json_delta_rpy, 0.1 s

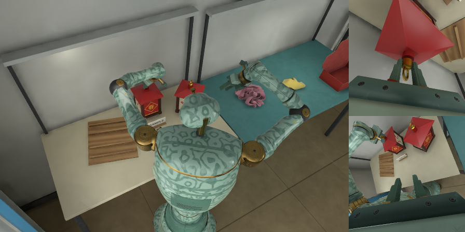R 401 -98 471, 17 58 -80, 48 -76 -45, 30. L 575 371 242, 24 43 -87, -87 49 1, 25. Base. Camera -649 29 1445, 64 8 -77, 16 -99 3

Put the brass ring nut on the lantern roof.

{"left": {"grip": 0.36}}
